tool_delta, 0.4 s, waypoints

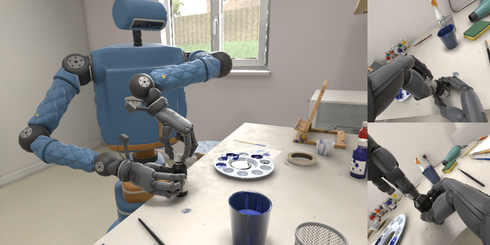R -32 342 653, 92 22 31, 32 0 -95, 35, tips 16 18 124, 26 70 126, 6 71 125, -15 69 121. L -26 279 655, 0 100 0, -97 0 26, 19, tips 17 -27 123, 25 -62 125, 6 -63 124, -13 -42 56. Camera 404, -1 27 96, 100 4 0

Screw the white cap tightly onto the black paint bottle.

R500500500500500500485t501530492i498481495m500490497r500497499 L500501502500500587486t503475492i499513495m500511495r500500501
